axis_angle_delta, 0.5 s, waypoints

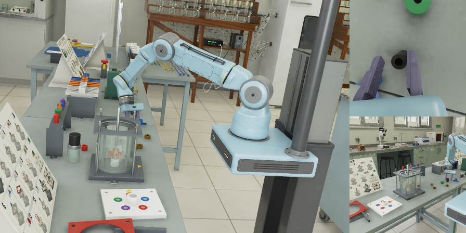R 505 -323 811, -20 46 -87, 92 39 0, 38. Base. Camera 664 1474 1421, -19 -94 -29, -98 16 12

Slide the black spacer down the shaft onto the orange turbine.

position: 0.0 0.0 0.0; gripper: 1.2
base: 0.0 0.0 0.0
